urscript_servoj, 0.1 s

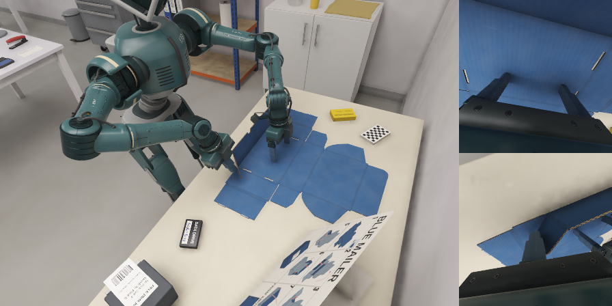R joints 106 53 -120 121 -107 50 -103, 456 -166 46, 36 24 -90, 0 97 26, 0. L joints 86 11 -96 71 83 -79 61, 545 20 16, 12 0 -99, 1 100 0, 100. Torso joints 362. Base. Camera 822 -689 762, -41 57 -71, 85 53 -6
servoj([1.8452, 0.9205, -2.0878, 2.1039, -1.8759, 0.8663, -1.7997]) # right
rq_move(255) # right
servoj([1.5015, 0.1905, -1.6820, 1.2374, 1.4406, -1.3725, 1.0644]) # left
rq_move(24) # left
set_torso([0.362])
set_base([0.000, 0.000, 0.0000])

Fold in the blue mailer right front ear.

servoj([1.8211, 0.8046, -2.0500, 2.0106, -1.8460, 0.8678, -1.7754]) # right
servoj([1.4804, 0.1835, -1.6953, 1.2237, 1.4366, -1.3610, 1.0571]) # left
rq_move(23) # left
set_torso([0.361])
